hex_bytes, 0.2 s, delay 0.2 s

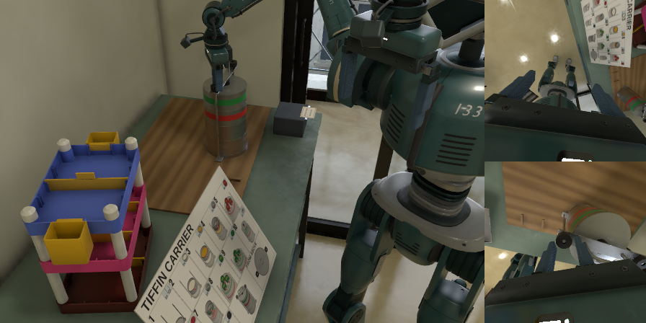R -79 622 1230, 0 100 1, -26 -1 97, 36. L 198 329 583, 0 100 0, -67 0 74, 110. Base. Camera 916, 0 60 80, 100 1 0

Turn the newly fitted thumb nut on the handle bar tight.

8037FB803802817274ACA800800800800800800000800800800
